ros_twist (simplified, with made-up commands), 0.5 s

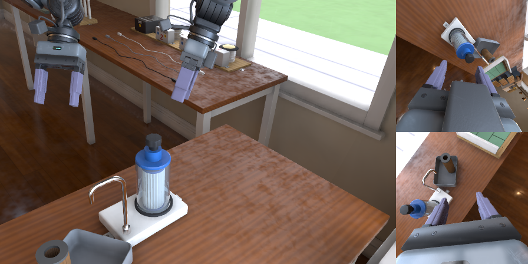R 370 -249 1103, 58 0 -82, -1 -100 -1, 66. L 317 22 1113, 33 -28 -90, 93 -9 36, 70. Base. Camera 1053 73 1470, -85 -1 -53, -5 100 6

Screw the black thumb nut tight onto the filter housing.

right_twist: {linear: {x: 0.000, y: 0.000, z: 0.000}, angular: {x: 0.00, y: 0.00, z: 0.00}}
right_gripper: {position: 0.066}
left_twist: {linear: {x: -0.018, y: 0.016, z: 0.012}, angular: {x: -0.10, y: -0.08, z: 0.09}}
left_gripper: {position: 0.070}
cmd_vel: {linear: {x: 0.000, y: 0.000}, angular: {z: 0.000}}
